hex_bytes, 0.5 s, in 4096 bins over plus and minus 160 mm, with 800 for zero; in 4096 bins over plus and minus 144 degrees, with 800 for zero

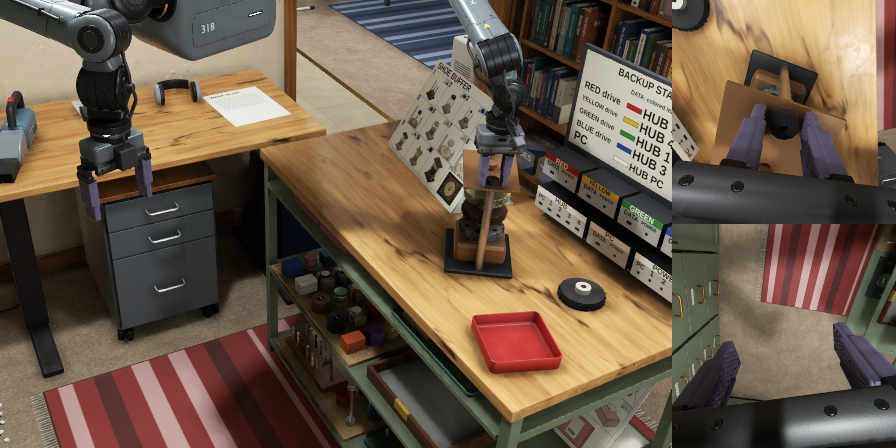R -347 705 1157, 0 100 0, 66 0 75, 94. L 373 840 1513, 0 100 0, -100 0 -3, 37. Base. Camera 1099, 2 54 84, 100 -3 0

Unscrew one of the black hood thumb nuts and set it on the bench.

8008008008008008000007FD7FF7FD800803A30FFF800800800
